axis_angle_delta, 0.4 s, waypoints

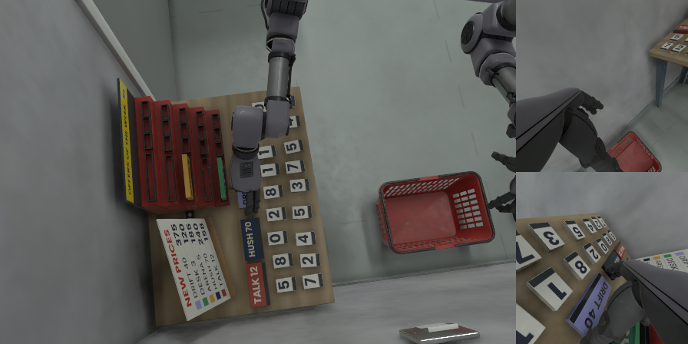R 385 -330 27, 5 -24 -97, 94 33 -4, 96, tips 15 -7 124, 28 128 112, 5 129 120, -11 33 67, -26 32 63. L 334 257 187, -17 -8 -98, -98 -10 18, 96, tips 15 12 123, 26 -105 124, 5 -106 125, -16 -106 122, -40 -102 103. Base. Camera 590 -263 1101, -22 -3 -98, -13 99 0

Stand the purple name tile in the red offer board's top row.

right position: -0.2 0.0 -1.4; rotation: 0.86 0.20 -0.46 0.7; thumb: 0.1 -0.1 0.0; index: 0.0 0.0 0.0; middle: 0.0 0.0 0.0; ring: 0.0 0.0 0.0; little: 0.0 0.0 0.0
left position: 0.0 0.0 -0.1; rotation: -0.45 0.78 -0.42 0.9
base: 0.0 0.0 0.0
